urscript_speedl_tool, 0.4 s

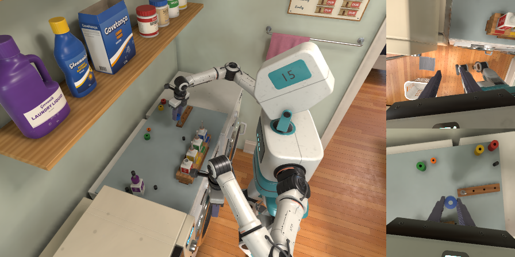R -111 974 1075, -15 98 11, 59 0 81, 37. L 73 882 452, 0 100 0, 10 0 100, 60. Base. Camera 1121, -1 71 71, 100 1 0

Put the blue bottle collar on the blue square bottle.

speedl(in_tool([-0.194, 0.007, -0.187, 0.12, -0.01, -0.60]), a=5) # right
rq_move(254) # right
speedl(in_tool([0.000, 0.000, 0.000, 0.00, 0.00, 0.00]), a=5) # left
rq_move(136) # left
set_base([0.000, 0.000, 0.000])
